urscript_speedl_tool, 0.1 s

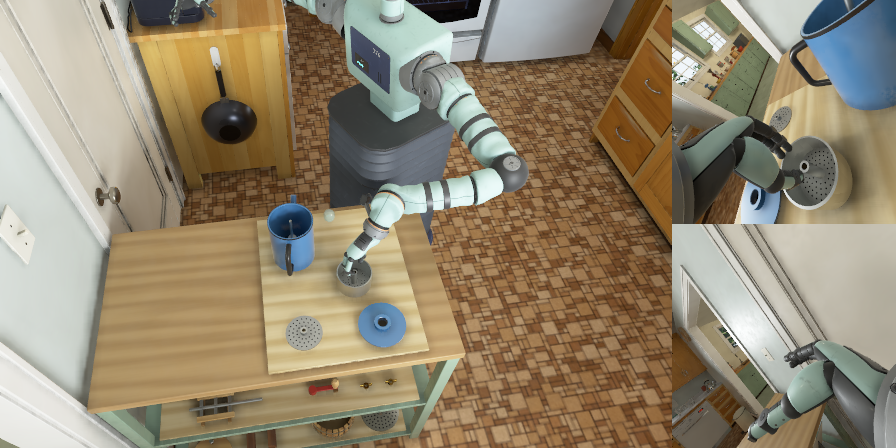R -368 701 1210, 37 13 -92, -92 -6 -38, 81, tips 13 -10 103, 18 89 104, 3 90 105. L 54 1071 680, 0 100 0, 70 0 72, 27, tips 13 -20 104, 18 -59 106, 3 -59 105. Base. Camera 1168, 0 80 60, 100 0 0

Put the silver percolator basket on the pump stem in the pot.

speedl(in_tool([0.000, 0.000, 0.000, 0.00, 0.00, 0.00]), a=5) # right
rq_move(0) # right
set_thumb([0.000, 0.000, 0.000]) # right
set_index([0.000, 0.000, 0.000]) # right
set_middle([0.000, 0.000, 0.000]) # right
speedl(in_tool([0.001, -0.004, 0.012, 0.00, 0.01, -0.04]), a=5) # left
rq_move(169) # left
set_thumb([0.000, 0.000, 0.000]) # left
set_index([0.000, 0.000, 0.000]) # left
set_middle([0.000, 0.000, 0.000]) # left
set_base([0.000, 0.000, 0.00])
